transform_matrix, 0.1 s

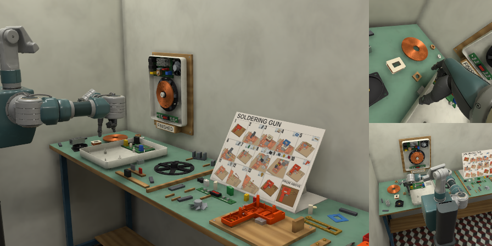R 554 191 90, 2 -1 -100, 95 31 2, 62, tips 15 -5 124, 15 99 126, 6 44 74, -10 40 66, -21 39 59. Base. Camera -414 -1692 605, 60 77 -22, 79 -62 -1
matrix: -0.312 0.950 0.021 0.554 0.950 0.313 -0.006 0.191 -0.013 0.018 -1.000 0.090; gripper: 0.062; thumb: 0.015 -0.005 0.124; index: 0.015 0.099 0.126; middle: 0.006 0.044 0.074; ring: -0.010 0.040 0.066; little: -0.021 0.039 0.059
base: 0.000 0.000 0.000

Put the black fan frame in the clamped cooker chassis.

matrix: -0.434 0.901 0.019 0.525 0.901 0.434 -0.003 0.214 -0.011 0.016 -1.000 0.090
